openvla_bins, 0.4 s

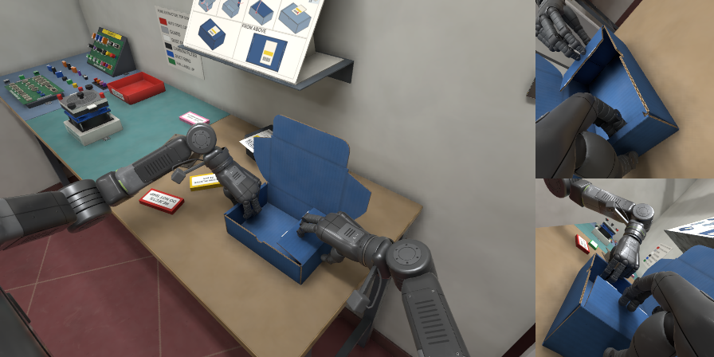R 102 142 713, -28 36 89, -63 -77 11, 55, tips 15 12 124, 23 82 125, 7 82 125, -10 40 66, -21 39 59. L -57 86 853, 13 66 74, -77 -40 49, 5, tips 15 -34 123, 22 -54 124, 6 -55 122, -10 -43 54, -22 -41 51. Base. Camera 643, -3 -77 -64

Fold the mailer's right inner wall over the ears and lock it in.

129 134 133 105 145 111 33 130 149 124 127 118 126 127 118 126 128 128 125 129 128 125 128 128 128 128 128 128 1 128 128 128 128 128 128 128 128 128 128 128 128 128 128 128 128 128 128
